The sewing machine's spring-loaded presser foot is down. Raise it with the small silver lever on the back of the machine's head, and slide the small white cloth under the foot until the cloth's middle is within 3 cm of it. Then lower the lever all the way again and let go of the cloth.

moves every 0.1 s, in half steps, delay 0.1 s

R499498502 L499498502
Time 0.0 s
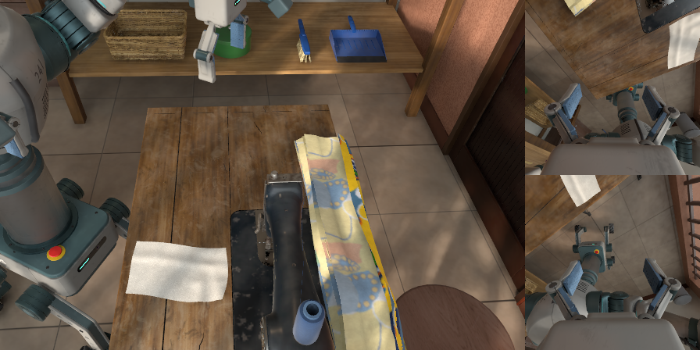C549 R418597332500600500459500409096e358573290 L484600401500600501458501409096e462568476

R499496497 L499506484497496492500
R498496490 L501522453497488480491
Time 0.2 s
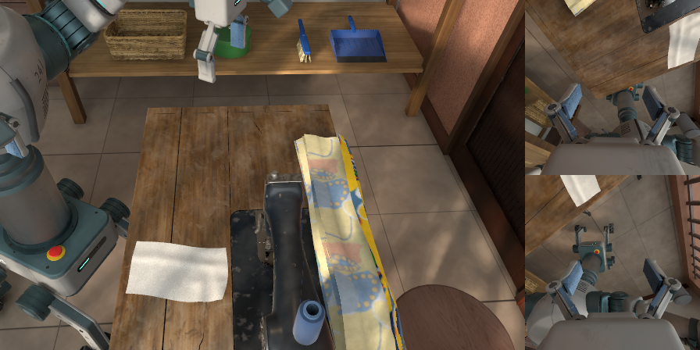C549 R418596331500600500459500409096e358573289 L484600400502600500460501409096e462568475

R498498477e505518489 L500534430496484473500
R501498462 L500542417493482470475
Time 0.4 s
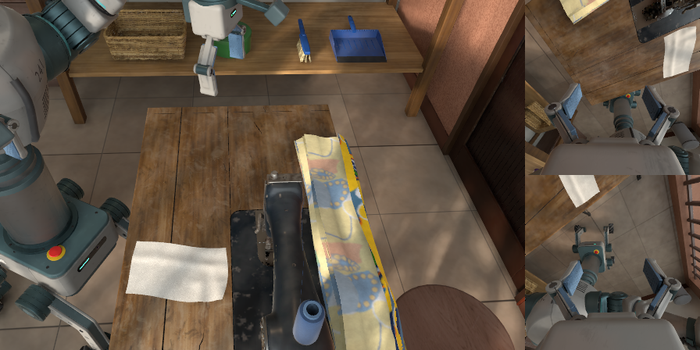C549 R418596329500600500459500409096e358574288 L485605392512599500465504406087e462567470

R503498454 L502548416493482470500
R501496449 L503552419493482470479e509514430
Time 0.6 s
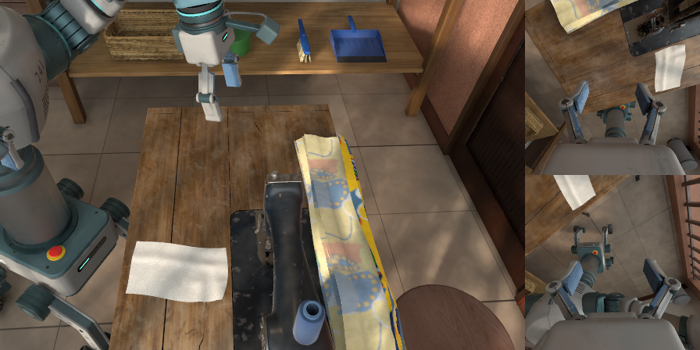C549 R419597324499600500459500409096e358577287 L485610383523597499473506404071e462566463

R500496446 L502552420493484470500e505516428
R503496445 L502556422492484471476e495512421
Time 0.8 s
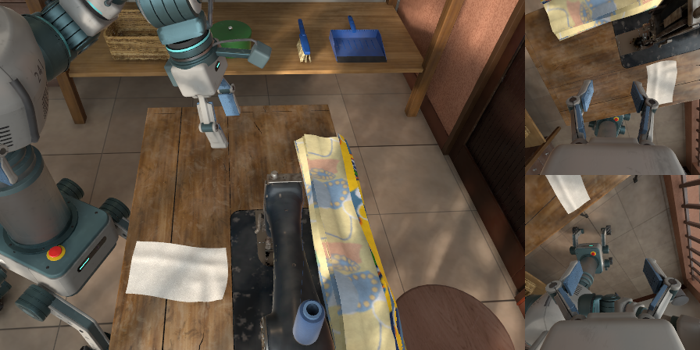C549 R419596317499600501459500409096e356578285 L486616374534594499480506402056e462567455

R502498452e490506497 L502560425492482471500e490512419
R502498461e488496501 L506560427491482469476e486516414
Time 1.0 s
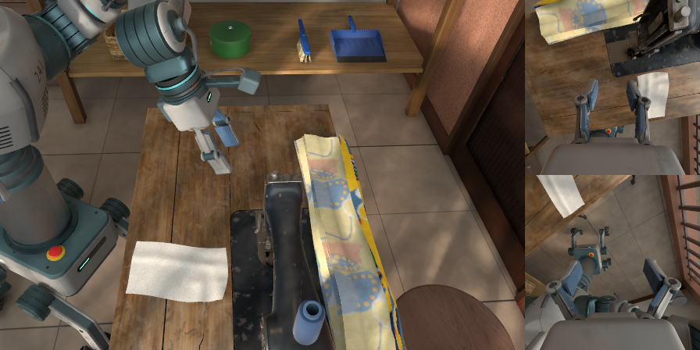C549 R419597311499600501459501409096e355579285 L486623365544590500487506401039e461568446

R500494473e493496501 L506560431491484469500e481522409
R499496484 L505564433493484470488e477530405
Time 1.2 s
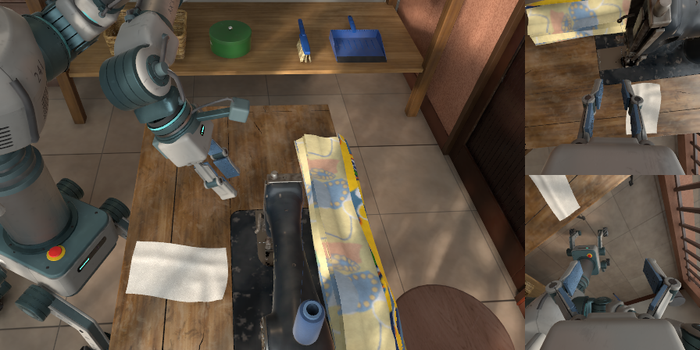C549 R419597308499600501459501409096e353579285 L487630357554584501494505400024e459570437

R501496494 L506558440493484470500
L504544453493484470500
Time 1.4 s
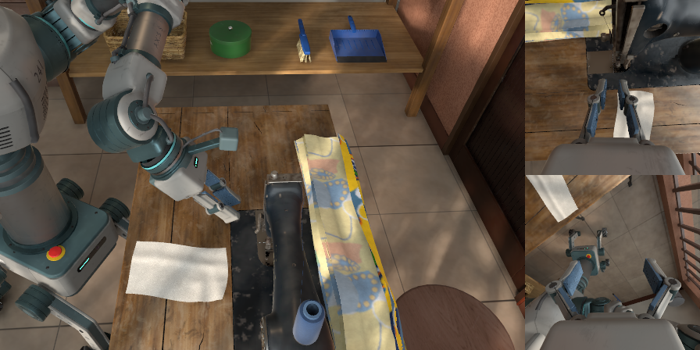C549 R420597306499600501459500409096e353579285 L488638350563577503501503400019e456573427

R498496504498500499500 L502524474494488477500
R497496505 L499508493
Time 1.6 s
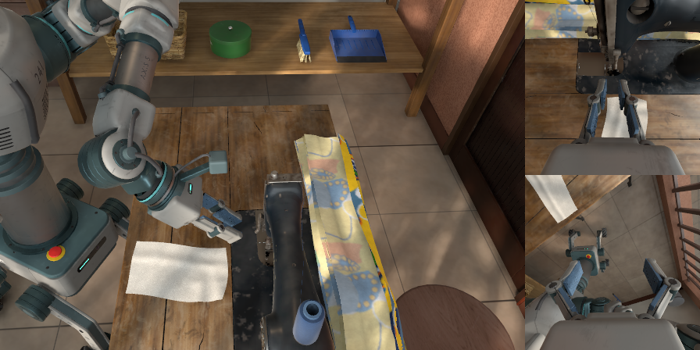C549 R420597306500600500459500409096e353579285 L488641346570571505506501400019e453576421

hold
L498496504498500499500
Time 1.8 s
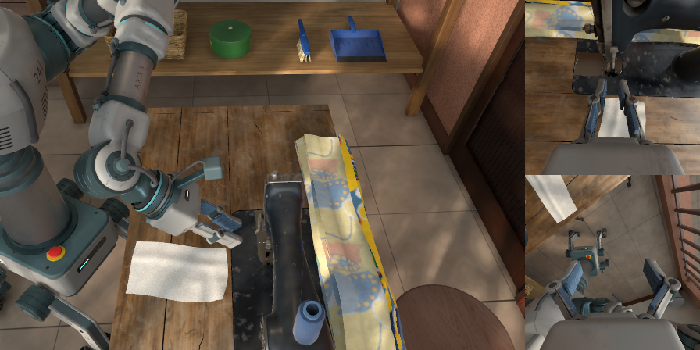C549 R420597307500600500459500409096e353579285 L488641346570571505507501400019e453576421

hold
hold
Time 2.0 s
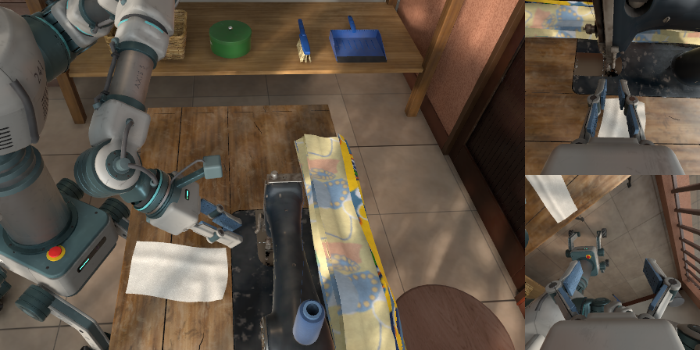C549 R420597307500600500459500409096e353579285 L488641346571571505507500400019e453576421

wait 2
R497494505 L497494505
hold
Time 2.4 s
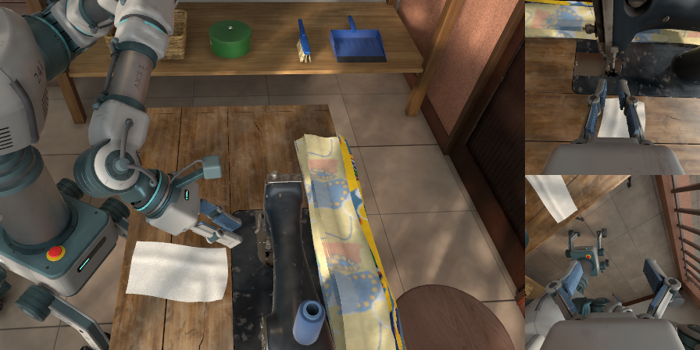C549 R420596307500600500459500409096e353579285 L488641346571571505507500400019e453575421

hold
hold
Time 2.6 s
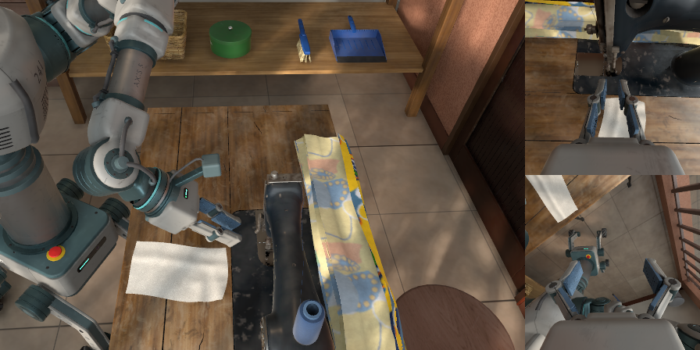C549 R419596307500600500459500409096e353579285 L488641346571571505507500400019e453575421

hold
L519498503
L536500505500502500500
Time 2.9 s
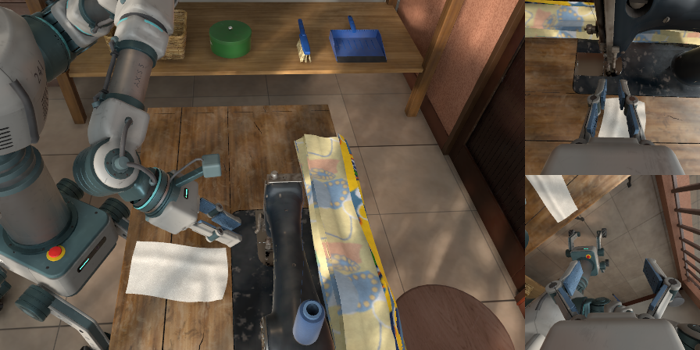C549 R419596307500600500459500409096e353579285 L488641346571571505506500400019e453576421

L535502507
L524500506
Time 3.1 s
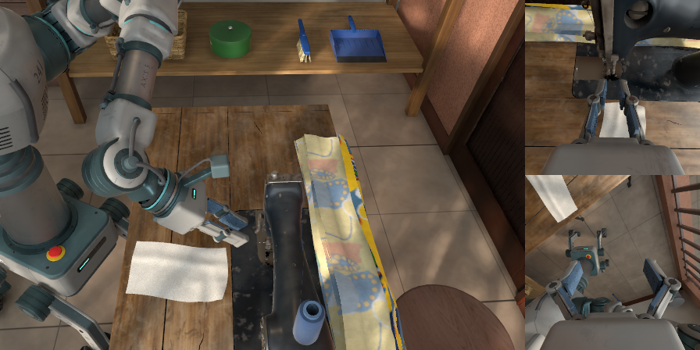C549 R419596307500600500459500409096e353579285 L493641347571571504506500400019e455577422

L513498505
L505496503
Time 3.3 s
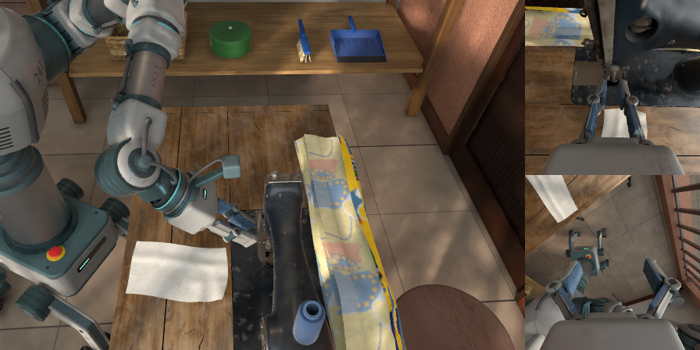C549 R420596307500600500459500409096e353579285 L495642347571571504506500400019e456578422

L503496504
hold
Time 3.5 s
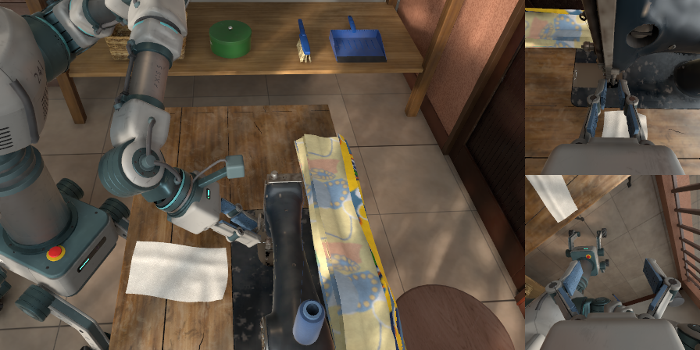C549 R419596307500600500459500409096e353579285 L496642347571571504506500400019e456578422

hold
L497496501500500500481
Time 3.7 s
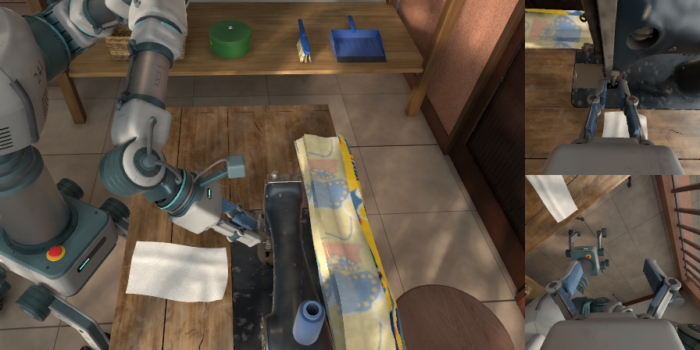C549 R419596307500600500459500409096e353579285 L496642347571571504506500400019e456578422

hold
L499498502
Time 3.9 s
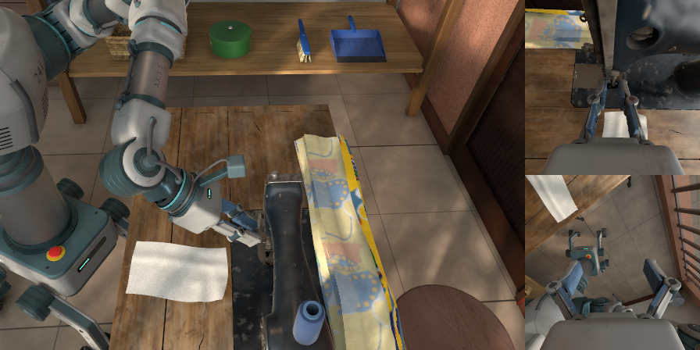C549 R419596307500600500459500409096e353579285 L496642347571571504506500400013e456578422

L500498504
hold
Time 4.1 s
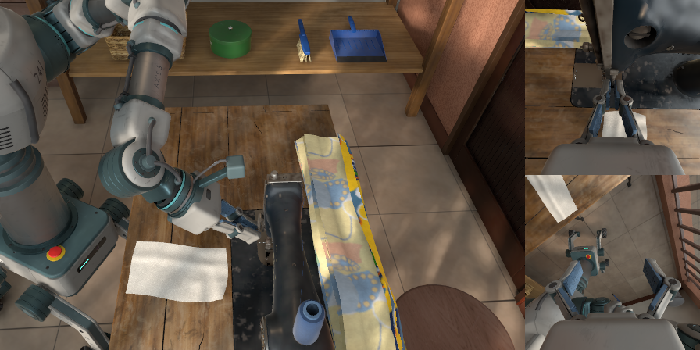C549 R419596307500600500459500409096e353579285 L496642347571571504506500400006e456578422

hold
L498496504
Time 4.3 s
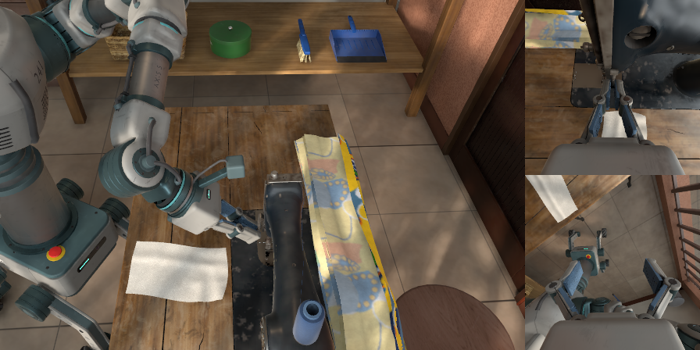C549 R419596307500600500459500409096e353579285 L496642347571571504506500400005e456578422

L489494503e494498495
L479490503
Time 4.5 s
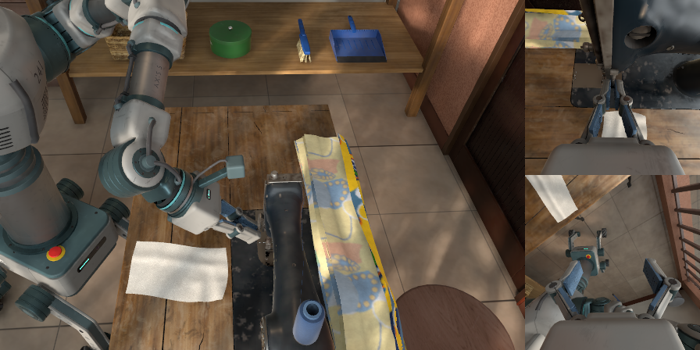C549 R420596307500600500459500409096e353579285 L495642347570571504506500400005e455577422

L470484502
L465476502
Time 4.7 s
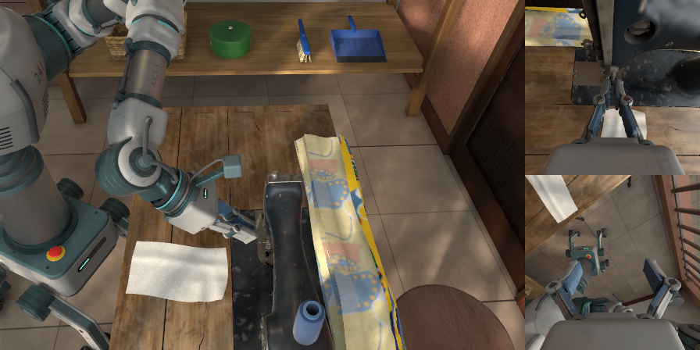C549 R420596307500600500459500409096e353579285 L493641347570571504506500400006e455576422

L467468503
L474462502499500497500
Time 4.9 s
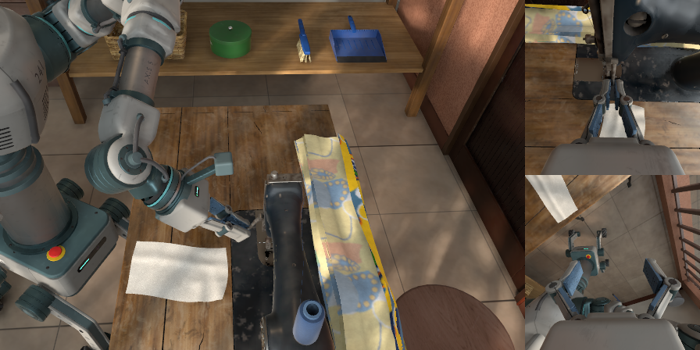C549 R420596307500600500459500409096e353579285 L490639346570572504506500400006e454575422

L480462503
L491466504499500497500
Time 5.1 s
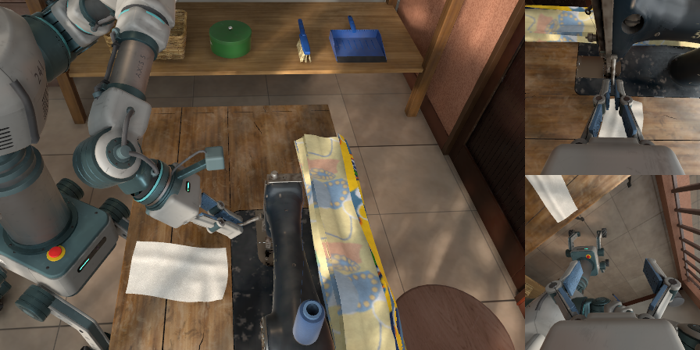C549 R419596307500600500459500409096e353579285 L488636346570571504506500400006e453573422

L495476504
L500486504499500497517
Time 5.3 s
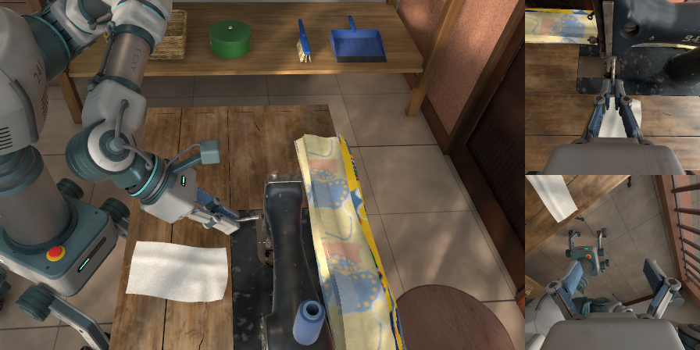C549 R420596307500600500459500409096e353579285 L487634346570572504506500400006e452573423

hold
hold
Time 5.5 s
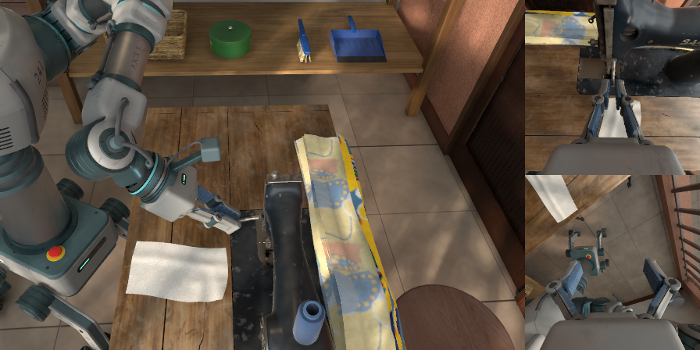C549 R419596307500600500459500409096e353578285 L487632347571571504506499400023e452572423

hold
L497502501500502500500
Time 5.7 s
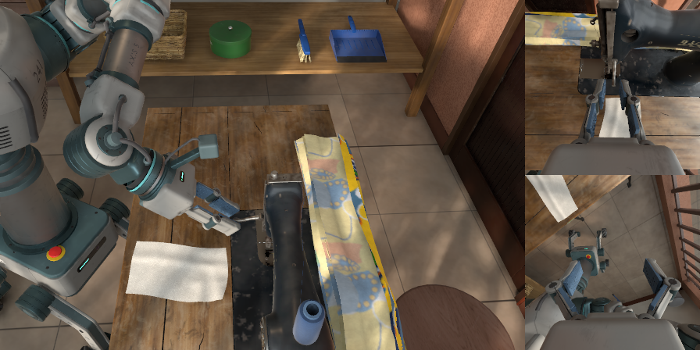C549 R419596307500600500459500409096e353579285 L487633347571571504505500400023e452572423

L489506499500514500500e503500504
L480514499500528500500e508496515
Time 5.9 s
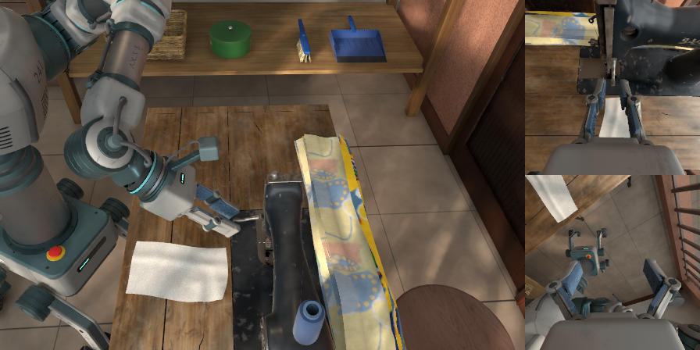C549 R420596307500600500459500409096e353579285 L486634346571571501501500400023e452571424

L480526499500536500503
L486534497500536500500
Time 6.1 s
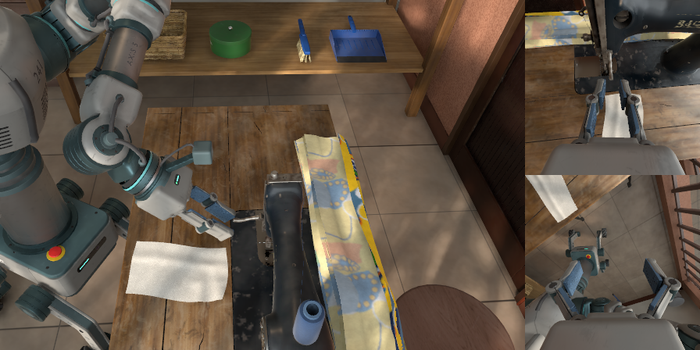C549 R419596307500600500459500409096e353579285 L484637346570571491487500401024e454571427

L490536497500536500500
L493536496500536500500
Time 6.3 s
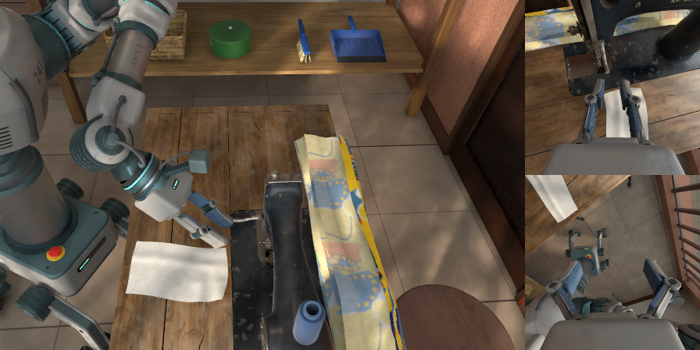C549 R420596307500600500459500409096e353579285 L483641345569571482474500403026e457572430

L496530498499536502500
L498522499499534502500e525514526
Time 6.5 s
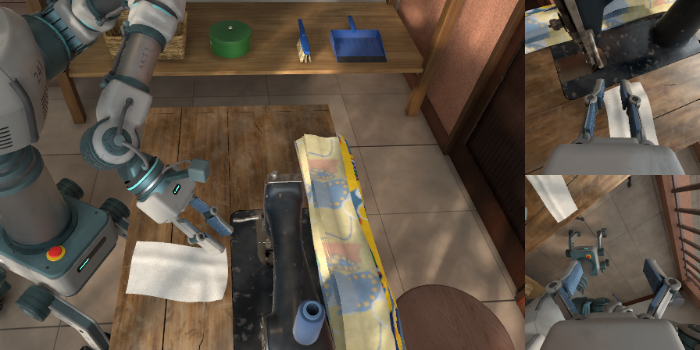C549 R419596307500600500459500409096e353579285 L483645344565571472461500408026e460574433

L499512502500522500500
hold
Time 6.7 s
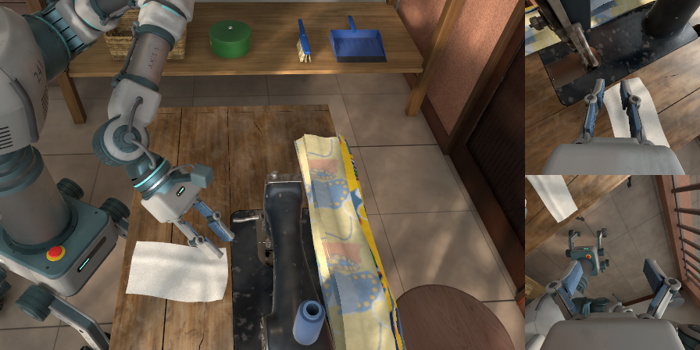C549 R420596307500600500459500409096e353579285 L483647344562571466453500412026e461574435

hold
hold
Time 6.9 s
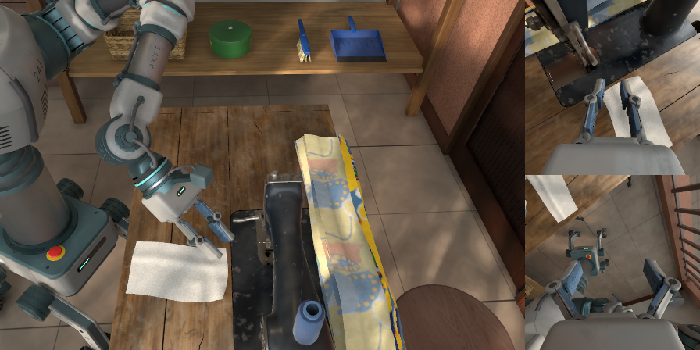C549 R419596307500600500459500409096e353579285 L483647344562571466452500412026e461574435

L499526502
L499554502
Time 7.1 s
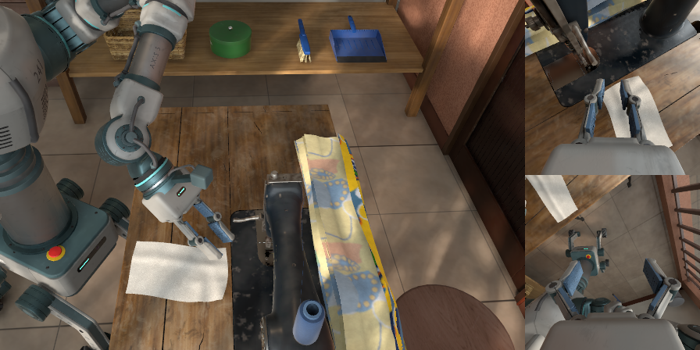C549 R419596307500600500459500409096e353579285 L483649344562571466452500412026e462575435

L499546502
L498522504e502514487
